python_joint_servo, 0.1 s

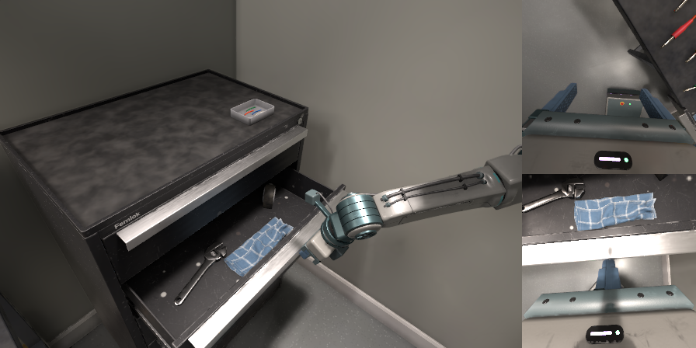R joints -34 6 108 -16 -58 56, 267 -333 124, 30 -30 -90, -71 -71 0, 0. L joints 43 0 59 0 -102 0, 723 241 342, 0 0 -100, 0 -100 0, 110. Torso joints 930. Camera 435 113 715, -8 -78 -61, -100 7 5
right.servo_j([-0.585, 0.102, 1.889, -0.281, -1.019, 0.971])
right.gripper.move(0.000)
left.servo_j([0.759, 0.000, 1.027, -0.001, -1.786, 0.000])
left.gripper.move(0.110)
torso.move(0.930)

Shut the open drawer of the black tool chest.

right.servo_j([-0.494, 0.202, 1.814, -0.262, -1.003, 1.020])
